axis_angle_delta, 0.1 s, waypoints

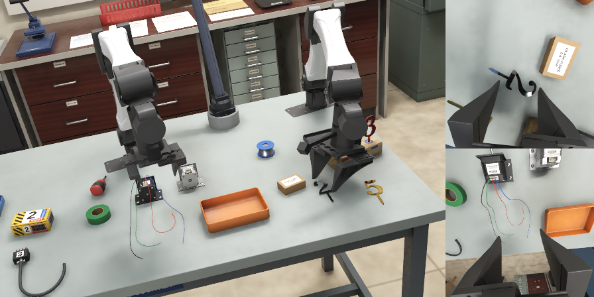R 397 -295 127, 7 2 -100, 4 100 2, 75. L 477 93 21, 5 -17 -98, -99 -15 -2, 74. Camera 1423 -415 759, -84 23 -50, 34 93 -14

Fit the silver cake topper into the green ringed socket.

right position: 0.0 0.0 0.0
left position: -0.1 0.1 -0.7; rotation: 0.10 0.61 0.78 0.4; gripper: 7.4
